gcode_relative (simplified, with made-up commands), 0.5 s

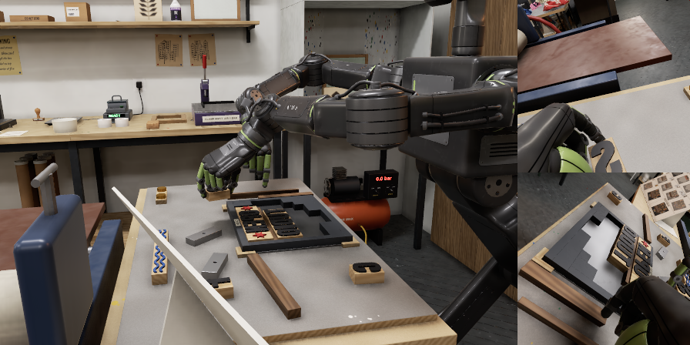R 443 -217 63, 0 0 -100, 3 100 0, 33, tips 15 13 124, 15 80 126, 6 43 74, -10 40 66, -21 39 59. L 578 -58 88, 8 -34 -94, -97 -25 0, 29, tips 15 -18 124, 15 -78 125, 6 -45 63, -10 -42 57, -22 -41 51. Base. Camera 656 906 386, -17 -95 -26, -98 18 -2

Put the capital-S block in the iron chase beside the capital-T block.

T1 G91 G1 X0.0 Y0.0 Z0.0 A0.0 B0.0 C0.0 S33.9
T2 G91 G1 X-110.6 Y-6.0 Z-9.8 A0.0 B-0.3 C-11.0 S13.4
